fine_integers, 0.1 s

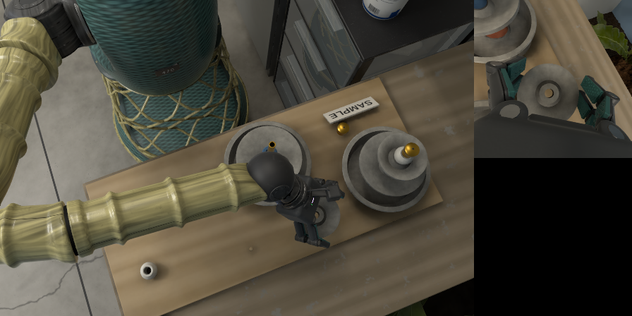R 659 214 899, 37 46 -80, 77 -63 0, 96. Camera 707 4 1800, -25 8 -97, 33 94 0
65926,21400,89865,-24856,-11759,-8179,9639

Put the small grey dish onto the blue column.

63840,20530,94349,-25128,-11502,-8174,8659
